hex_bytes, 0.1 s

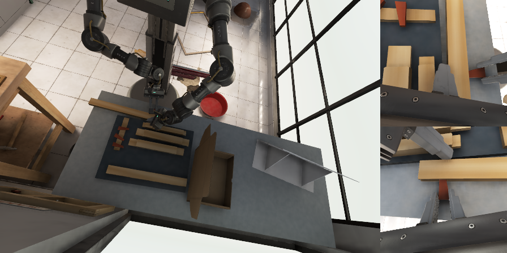R -19 935 506, 3 78 -63, -100 0 -4, 20. L -34 927 420, -57 79 21, 38 3 93, 0. Base. Camera 1803, 20 90 39, 98 -21 0

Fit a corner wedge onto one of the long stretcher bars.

800800800800800800FFF800800800800800800FF4800800800
